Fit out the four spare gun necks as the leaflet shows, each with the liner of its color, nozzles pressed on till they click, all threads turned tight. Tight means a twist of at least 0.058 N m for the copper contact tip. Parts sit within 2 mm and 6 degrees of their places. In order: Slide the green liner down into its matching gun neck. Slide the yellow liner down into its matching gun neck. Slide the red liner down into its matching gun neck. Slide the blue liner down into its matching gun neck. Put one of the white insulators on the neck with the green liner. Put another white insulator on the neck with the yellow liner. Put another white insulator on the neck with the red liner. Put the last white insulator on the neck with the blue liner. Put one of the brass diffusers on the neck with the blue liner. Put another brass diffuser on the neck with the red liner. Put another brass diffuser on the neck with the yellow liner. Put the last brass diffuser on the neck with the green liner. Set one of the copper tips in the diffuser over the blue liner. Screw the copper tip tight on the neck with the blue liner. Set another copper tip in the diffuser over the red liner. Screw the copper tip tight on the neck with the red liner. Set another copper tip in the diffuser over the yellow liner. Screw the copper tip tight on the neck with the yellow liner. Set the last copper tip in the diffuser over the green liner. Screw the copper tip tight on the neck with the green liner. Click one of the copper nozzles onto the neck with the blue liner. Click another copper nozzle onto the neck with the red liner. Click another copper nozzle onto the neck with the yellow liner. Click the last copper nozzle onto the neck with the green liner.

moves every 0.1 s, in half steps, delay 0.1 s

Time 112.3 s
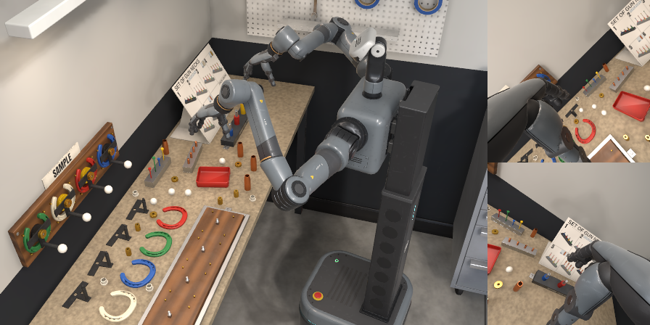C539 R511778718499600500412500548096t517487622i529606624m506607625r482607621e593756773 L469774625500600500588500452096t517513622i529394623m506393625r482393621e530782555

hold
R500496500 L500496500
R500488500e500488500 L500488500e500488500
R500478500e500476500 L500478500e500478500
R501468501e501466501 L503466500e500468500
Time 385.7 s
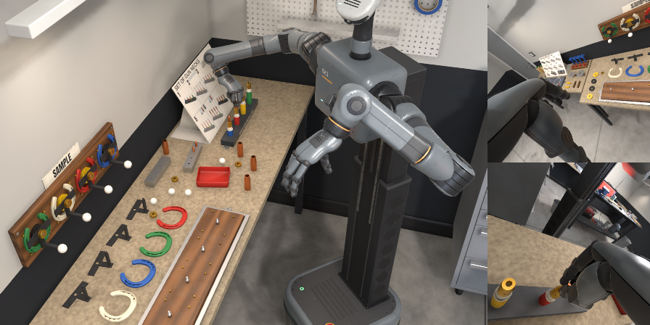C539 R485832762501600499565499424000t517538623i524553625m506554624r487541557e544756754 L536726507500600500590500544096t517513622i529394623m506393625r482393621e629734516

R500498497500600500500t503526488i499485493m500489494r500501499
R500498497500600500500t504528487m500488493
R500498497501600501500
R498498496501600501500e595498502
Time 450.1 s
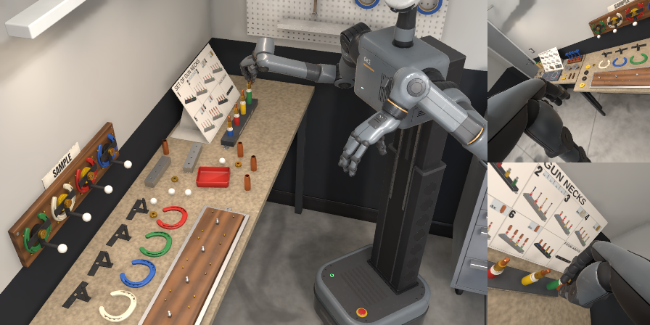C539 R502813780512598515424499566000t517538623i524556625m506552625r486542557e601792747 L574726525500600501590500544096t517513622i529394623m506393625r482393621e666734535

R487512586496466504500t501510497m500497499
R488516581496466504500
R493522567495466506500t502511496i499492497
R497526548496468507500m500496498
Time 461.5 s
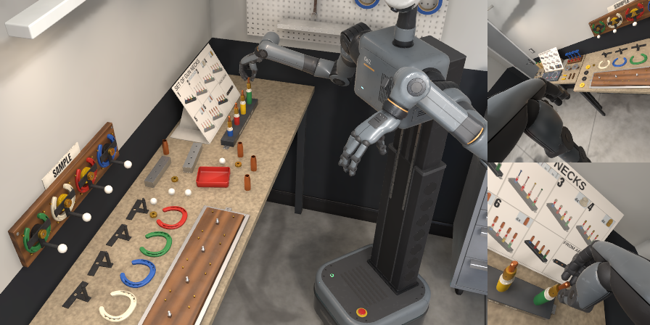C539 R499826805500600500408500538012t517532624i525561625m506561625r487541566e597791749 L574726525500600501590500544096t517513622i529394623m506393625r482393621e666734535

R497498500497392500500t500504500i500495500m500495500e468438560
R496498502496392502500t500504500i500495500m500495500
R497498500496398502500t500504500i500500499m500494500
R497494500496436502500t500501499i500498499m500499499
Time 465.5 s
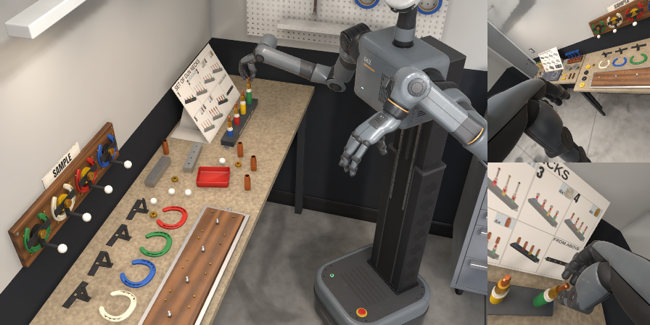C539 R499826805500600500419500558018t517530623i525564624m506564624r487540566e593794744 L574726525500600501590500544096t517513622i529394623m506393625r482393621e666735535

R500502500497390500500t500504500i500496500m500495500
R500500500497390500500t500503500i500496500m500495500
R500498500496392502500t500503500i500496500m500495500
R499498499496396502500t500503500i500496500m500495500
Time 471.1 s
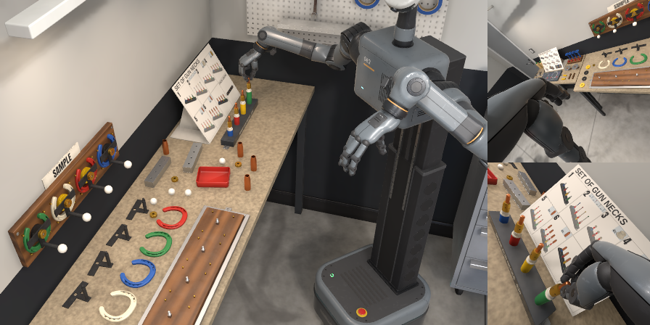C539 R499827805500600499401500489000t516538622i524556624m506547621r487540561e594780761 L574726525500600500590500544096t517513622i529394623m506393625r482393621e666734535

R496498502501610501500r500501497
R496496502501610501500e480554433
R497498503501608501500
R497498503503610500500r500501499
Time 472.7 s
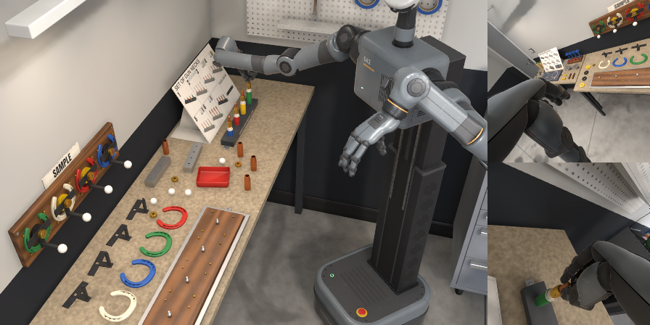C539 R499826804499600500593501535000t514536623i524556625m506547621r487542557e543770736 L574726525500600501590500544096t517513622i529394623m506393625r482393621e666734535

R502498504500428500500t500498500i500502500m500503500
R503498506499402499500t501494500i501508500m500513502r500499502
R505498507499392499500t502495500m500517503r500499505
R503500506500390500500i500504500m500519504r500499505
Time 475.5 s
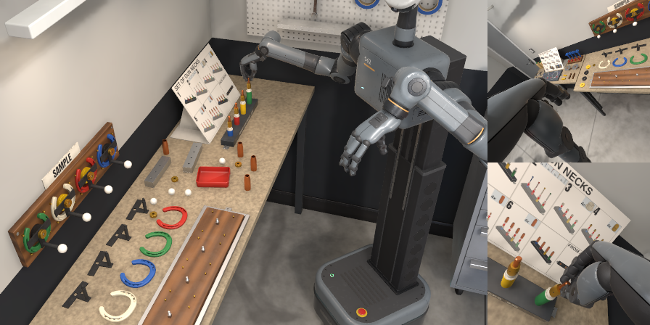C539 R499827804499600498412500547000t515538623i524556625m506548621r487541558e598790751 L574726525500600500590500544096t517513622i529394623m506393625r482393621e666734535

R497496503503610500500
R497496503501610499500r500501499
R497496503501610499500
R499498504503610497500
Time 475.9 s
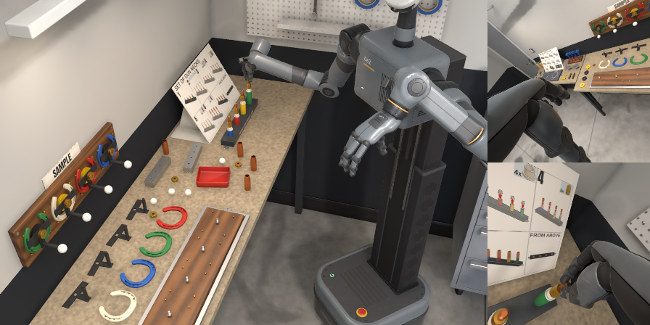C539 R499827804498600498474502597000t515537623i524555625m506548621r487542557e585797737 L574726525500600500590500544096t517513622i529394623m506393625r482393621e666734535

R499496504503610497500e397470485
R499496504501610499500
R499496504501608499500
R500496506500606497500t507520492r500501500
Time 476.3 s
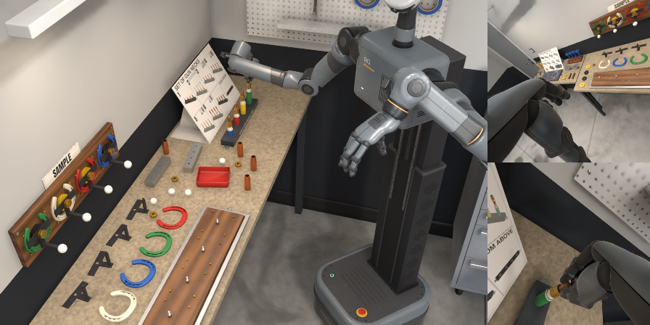C539 R499827804498600499553502585000t515537623i524555625m506548621r487542557e564792732 L574726525500600501590500544096t517513622i529394623m506393625r482393621e666734535

R497496506500598497500t505514495i499491496m500499499
R500496506501574499500t502504499i500497499m500500499r500499500
R502496504501542499500t500499500i500501500m500501500r500499500
R503496506499504499500t500498500i500501500m500501500
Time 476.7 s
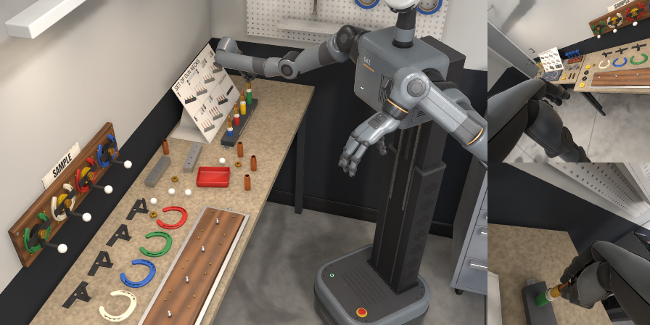C539 R499827804499600500593501538000t514537623i524556625m506548621r487542557e544773735 L574726525500600501590500544096t517513622i529394623m506393625r482393621e666734535

R502496504499470499500t501498500i500502500m500502501
R502498504500432500500t501498500i500502500m500503501
R503498506500404500500t501494500i501506500m500510502r500500502
R504498504500392500500t501495500i501507499m500516502r500499505
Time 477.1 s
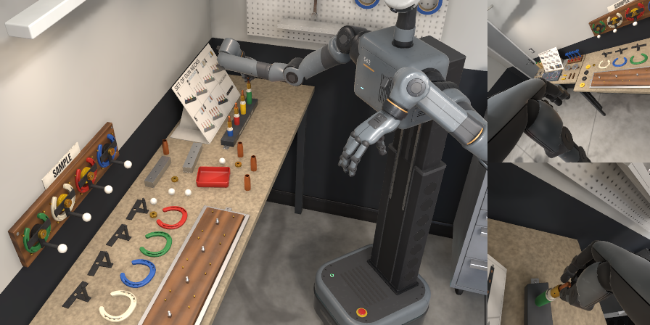C539 R499827804499600500576501565004t515534623i525559625m506550621r487542557e549780733 L574726525500600501590500544096t517513622i529394623m506393625r482393621e666734535

R503500506499390499500i500505499m500517502r500499505
R503504503499390499500t501499500i500502500m500508502r500499506
R500502500499390499500m500501501r500499505
R501500499500390500500m500498501
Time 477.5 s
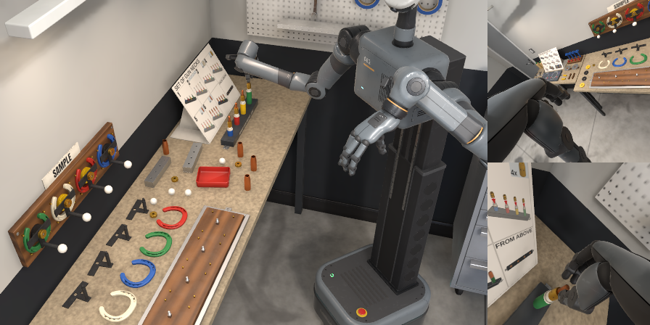C539 R499826805499600499504501600019t516530623i525564625m506566624r487540564e571795732 L574726525500600500590500544096t517513622i529394623m506393625r482393621e666734535

R501500499500390500500r500500502
R500502497500390500500m500499500
R500502500499390501500t501503500i500496500m500497500
R501502501497390500500t501504500i499494500m500495500
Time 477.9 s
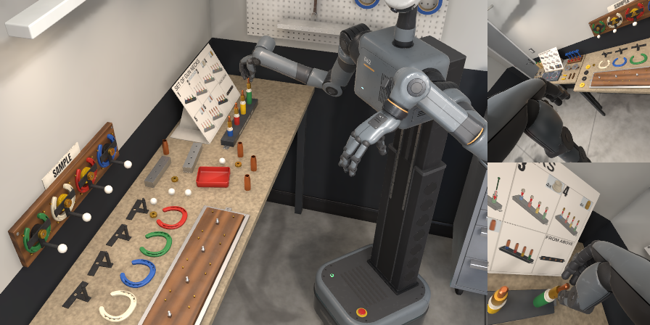C539 R499826804499600500430500571018t516530623i525564625m506564625r487540566e589797739 L574726525500600501590500544096t517513622i529394623m506393625r482393621e666734535

R500500503499390499500t500504500i499494500m500495500
R500502500497390500500t500504500i499494500m500495500
R500500500497390500500t500504500i499494500m500495500e472436564
R500500500497390500500t500499500i499494499m500495500
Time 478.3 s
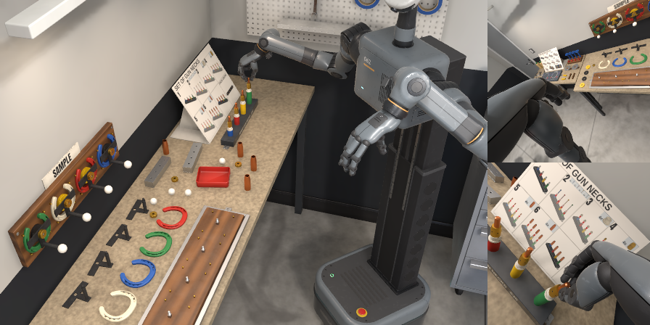C539 R499827805500600500400500497007t517534624i524557625m506558625r487540566e596786755 L574726525500600501590500544096t517513622i529394623m506393625r482393621e666734535

R500500500497400500500i500498499m500495500
R500498500499440501500t500505499i500495499m500498499
R501496501499480501500t501515496i499492497m500496497r500500498
Rt502521493i499488496m500494496r500500497
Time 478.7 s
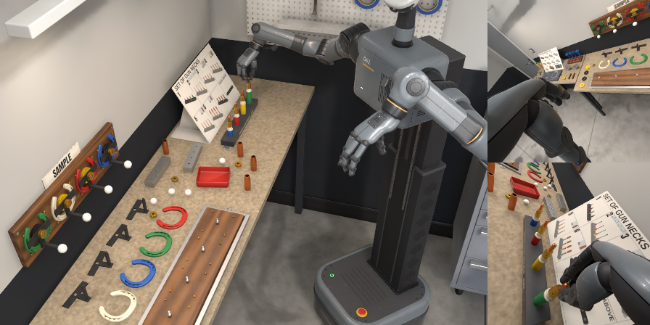C539 R498827804499600500417499444004t517534624i524555625m506553624r487540566e584774763 L573726525500600500590500544096t517513622i529394623m506393625r482393621e666734535

Rt502518494i499488495r500500497
Rt503509497i499490496m500501500r500500497
Rr500500497
R499496499t504510497i499489496m500501501r500500497
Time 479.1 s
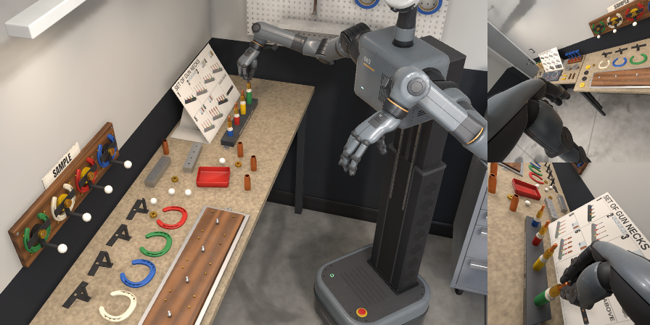C539 R499827805499600499418499443000t515536623i524555625m506550622r487540562e584774764 L574726525500600500590500544096t517513622i529394623m506393625r482393621e666734535

R499496499t503509498i499491497m500501501r500500497
Rt503508497i499492497
Rr500501497
Rt503509497
hold
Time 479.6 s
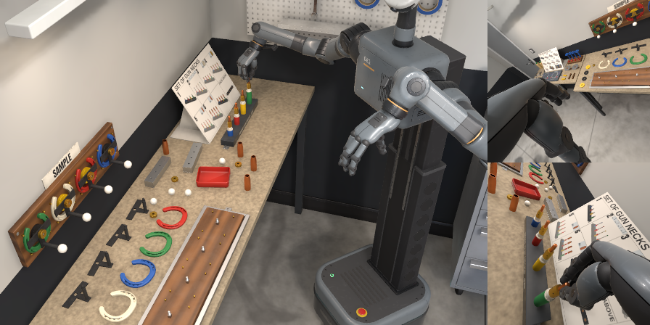C539 R499826805499600499418499443001t516535623i524555625m506551623r487541558e583774764 L574726525500600500590500544096t517513622i529394623m506393625r482393621e666734535

R500496500500528500500r500501499
R500496500500572500500
R500496500500600500500t503511497r500501499e572562460
R500496500500608500500t503513496i499491496m500499499r500501500
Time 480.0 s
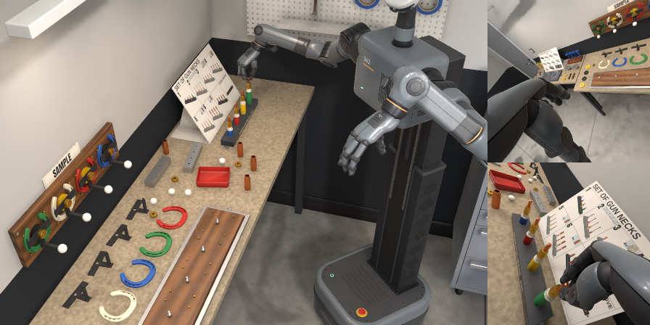C539 R499827805500600499406500466001t516535623i524554625m506551623r487542557e590779761 L573726525500600500590500544096t517513622i529394623m506393625r482393621e666734535

R500496500501610501500t503514496i499490496m500498499e527558438
R499496499501610501500t504516495i499488496m500497499
R499496499501610501500t504518494i499487495m500497499
R497496500501608499500t505520492i499486494m500497498
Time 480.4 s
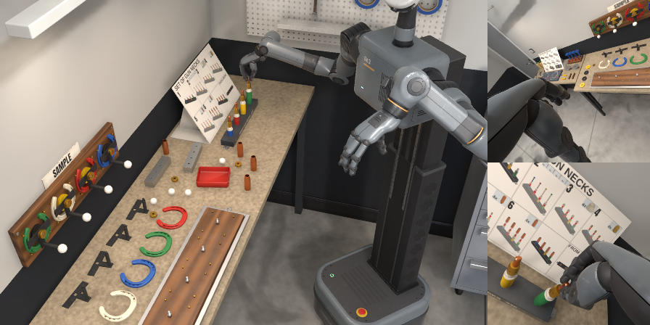C539 R499827805499600498411500545000t516536623i524555625m506549622r486543557e597791748 L574726525500600500590500544096t517513622i529394623m506393625r482393621e666734535

R499496501501608499500
R499496501501610499500m500499499
R499496501501610499500
R499496501501610499500
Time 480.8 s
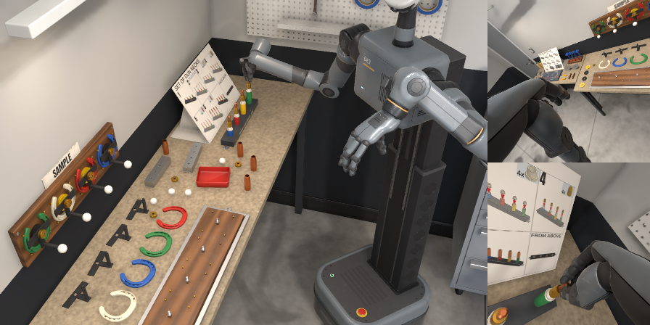C539 R499827804499600499472501596000t515536623i524554625m506547621r486543557e583797736 L574726525500600500590500544096t517513622i529394623m506393625r482393621e666734535

R497494503501610499500
R497494503500610497500
R497494503500608497500
R497496503500604497500e399406525
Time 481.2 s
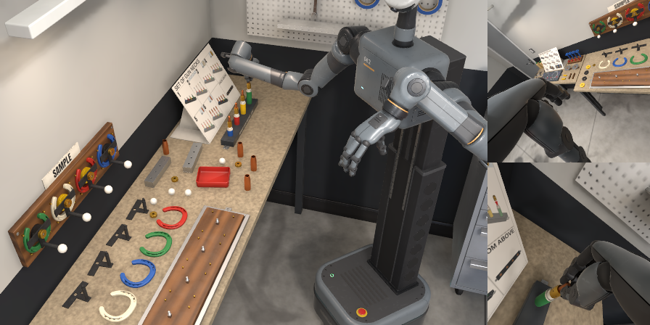C539 R499827804498600499551501586000t515537623i524554625m506548621r486543557e560790731 L574726525500600500590500544096t517513622i529394623m506393625r482393621e666734535

R497494503501588499500t504510498i499493498
R500494503500562500500t500499500i500499500m500499500
R500494503499528499500t500498500i500501500m500501500
R500496503499492499500t500498499i500501499
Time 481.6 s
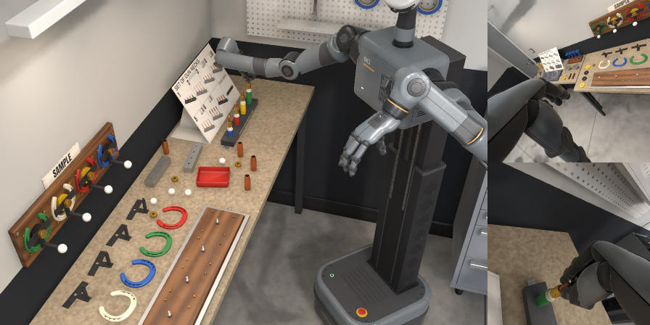C539 R499827804499600501592501538000t514537623i524555626m506549621r486543557e543772735 L574726525500600500590500544096t517513622i529394623m506393625r482393621e666734535

R500498503497454500500t500498500i500502499m500502499
R503498503497418500500t500497500i500502499m500502499e568590470
R503498503499398499500t501493500i501509499m500511501r500499504
R503498506500392497500t502496501i501509500m500514503r500499505
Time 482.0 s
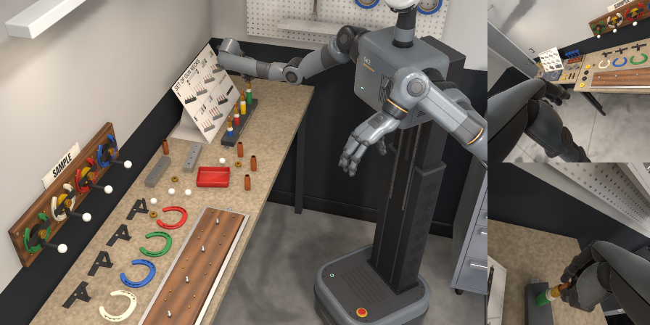C539 R498826804498600500577501564004t514534623i524558625m506551621r486543557e551782732 L574726525500600501590500544096t517513622i529394623m506393625r482393621e666734535

R502500504499390499500i500505500m500515503r500499505
R503502500499390499500m500506502r500499505
R501502499499390499500t501500500i500499500m500500501r500499504e602532522
R500502497499390499500i500499500r500499504
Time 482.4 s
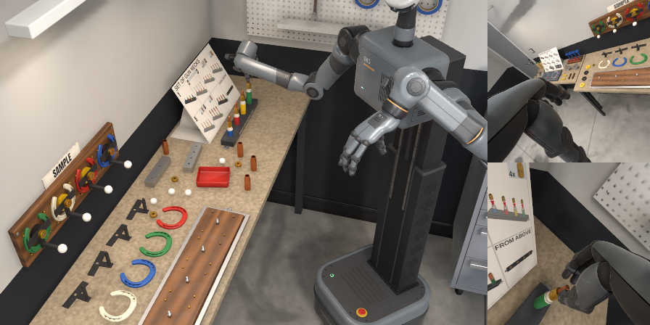C539 R499826805499600500507500600020t516530624i525565624m506567624r487541563e572796731 L574726525500600500590500544096t517513622i529394623m506393625r482393621e666734535

R501502499499388499500m500498500
R500502500497390500500
R500502500497390500500t500504500i500496500m500495500
R500504500497390500500m500495500
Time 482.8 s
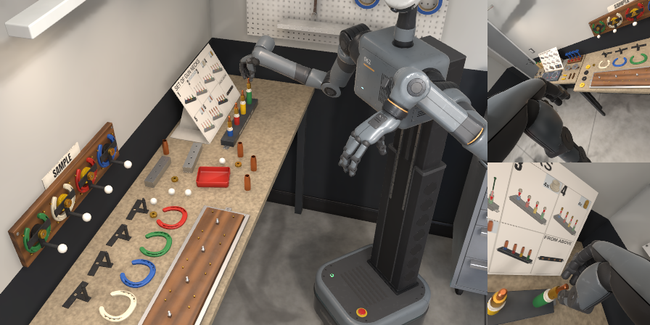C539 R499826805500600500431500573018t517530623i525564624m506564625r487540567e589797740 L574726525500600501590500544096t517513622i529394623m506393625r482393621e666734535

R500502500497390500500t500504500i500495500m500495500
R501502499497388500500t500499500i500495500m500495500
R501500499497388500500t500499500i500495500m500495500
R499500499497390500500i500495500m500495500
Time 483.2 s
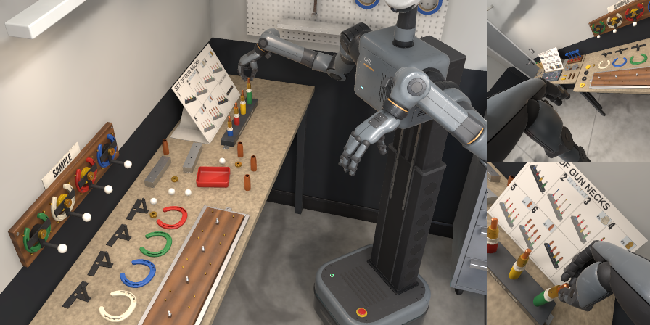C539 R499826805500600500400500499009t517533624i525559625m506558625r487540567e594786755 L574726525500600501590500544096t517513622i529394623m506393625r482393621e666734535

R499498499496414502500i500495500m500495500
R500496500496458502500t501504499i500499499m500499499
Rt501511497i500496498m500497497r500500498
Rt502517494i499493496m500495496r500500497
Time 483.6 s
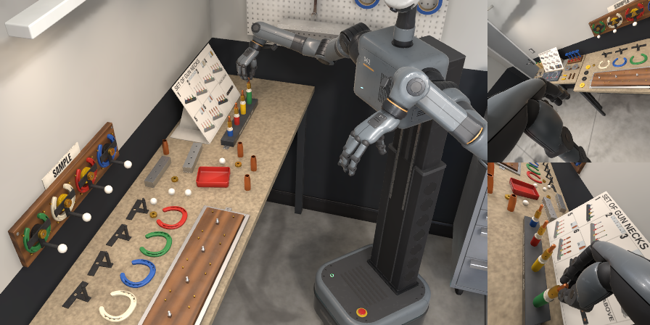C539 R498826804500600499417499444005t517532624i524555625m506552625r487540567e583774763 L573726525500600500590500544096t517513622i529394623m506393625r482393621e666734535

R501498499500500500500t501510497i500495498m500498499r500500497
R499498499500524500500t502512496i499492497m500498499r500500497
R499498499501568499500t502513496i499491497m500498499r500500497e557550473
R500498500501598499500t503516494i499490496m500497498r500500497
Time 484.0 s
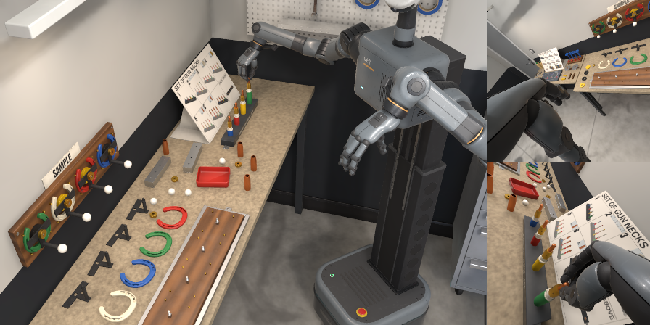C539 R499826805500600499414499449000t516536623i524555624m506549622r487540563e585775763 L574726525500600500590500544096t517513622i529394623m506393625r482393621e666734535

R500498500501608501500t504519493i499489495m500496498r500500497
R499498499501610501500t505521492i499487495m500496498r500500497e531560436
R497498500501610501500t505523490i499486493m500495497
R496496502501610501500t506524489i499485493m500495497r500501498
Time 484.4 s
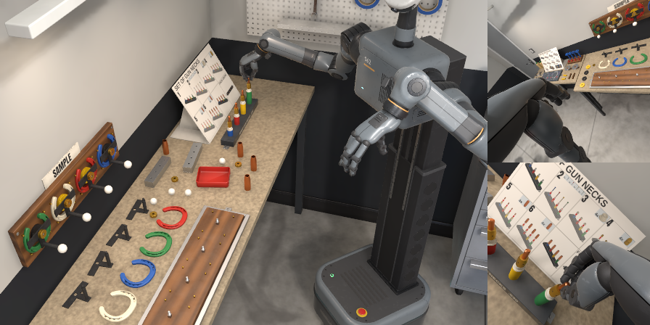C539 R499826805500600498403501524000t515537622i524555624m506547620r487540559e596789752 L574726525500600500590500544096t517513622i529394623m506393625r482393621e666734535

R497496500503610500500t506526489i499483493m500493497
R496496502503610500500r500501499
R497496503503608500500r500501499
R499498501501608499500t507528488i499483493r500501499
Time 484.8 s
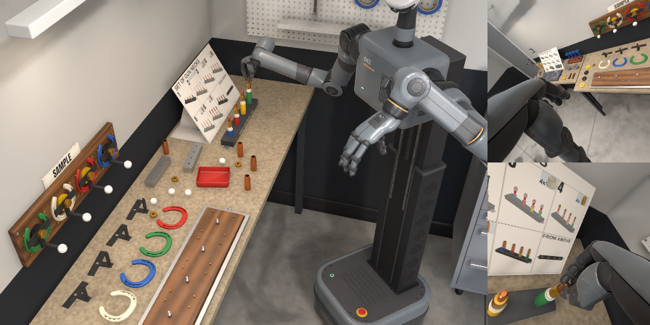C539 R499826804499600498452501587000t515537623i524554624m506545620r487542557e587797738 L574726525500600500590500544096t517513622i529394623m506393625r482393621e666734535

R499498501501610499500m500493496
R497498503501610499500i499482492
R497498503500608497500t507529487
R497498503500608497500
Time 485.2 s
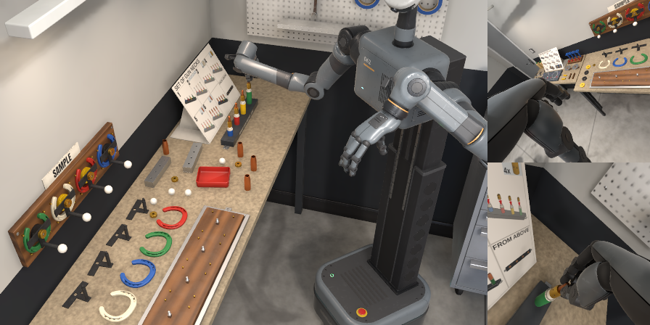C539 R499827804498600499531501595000t515537623i524554625m506545621r486542556e567794731 L574726525500600500590500544096t517513622i529394623m506393625r482393621e666734535

R497498503500606497500
R497498503500592497500e418398534
R500498503500566497500
R502496504499538499500t509527488i498480491m500493496
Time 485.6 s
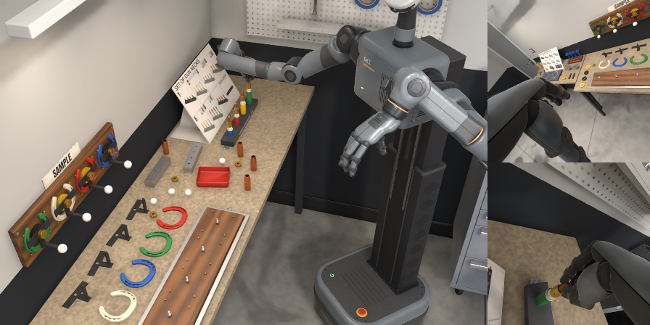C539 R499827804499600500588501548000t514539622i524554625m506544621r486542556e546776734 L574726525500600501590500544096t517513622i529394623m506393625r482393621e666734535

R502496504500516500500
R502498504500504500500
R500498503
hold
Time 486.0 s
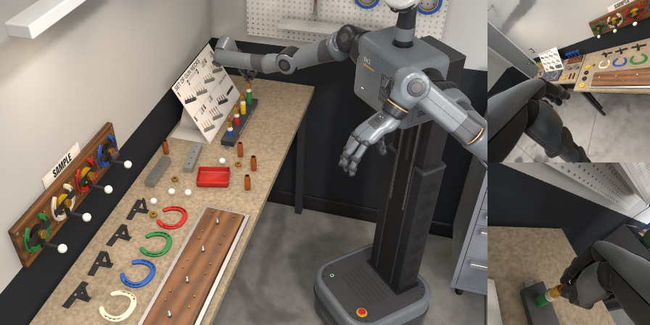C539 R499826804499600501595500531000t515538623i524554625m506544621r486542556e541768737 L574726525500600501590500544096t517513622i529394623m506393625r482393621e666734535

Rt504516495i499489496m500496498
R500496503t500501500i500499500m500499500
Rt500499500i500501500m500501500
R502496504t500498500m500502500
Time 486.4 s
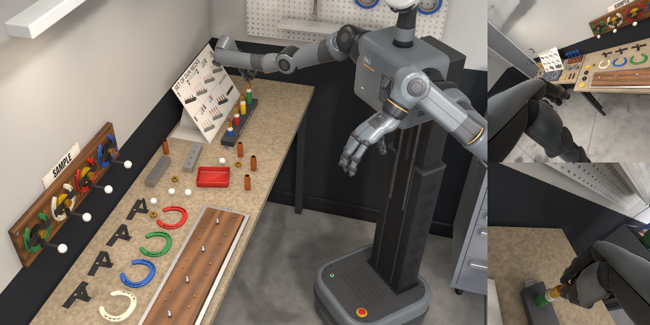C539 R499826804499600501595500531000t515537623i524556626m506544621r486542556e541768737 L574726525500600500590500544096t517513622i529394623m506393625r482393621e666734535

Rt501498499i500501499m500503499
Ri500502500m500503500
R503496503499492499500t500493500i501508499m500515502r500499503
R503498503497478500500t500494501i501510499m500520503r500499505
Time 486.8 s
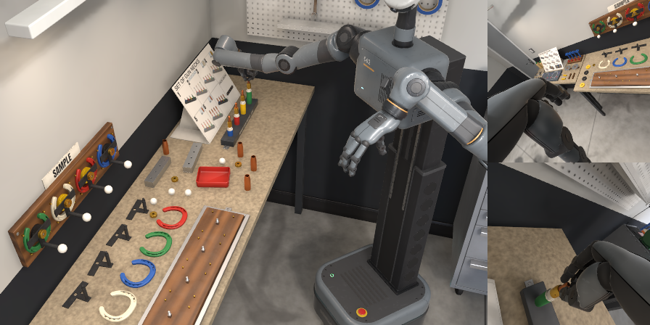C539 R499826804499600501595500532002t516534623i524558625m506547621r486542556e541768737 L574726525500600500590500544096t517513622i529394623m506393625r482393621e666734535

R503500503497454500500t501497500i501506499m500521503r500500506e534562477
R504502501499424499500t501499500i500501500m500513502r500499506
R503502500500404500500m500501501r500499505
R501500499500396500500m500496501
